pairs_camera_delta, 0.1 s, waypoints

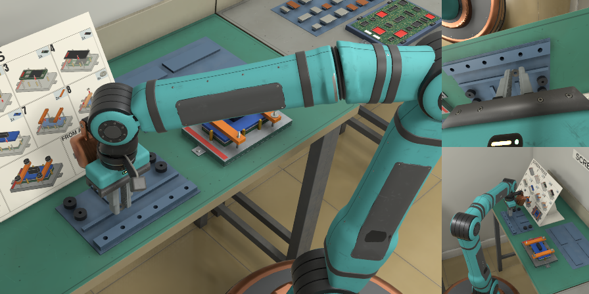R -191 108 1248, -7 73 68, -72 44 -54, 16. Camera 984, 6 -73 -68

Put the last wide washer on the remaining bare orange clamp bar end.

position x=+34 y=-25 z=+15 rotation rx=-0.2 ry=+0.4 rz=+0.3 grip=-4
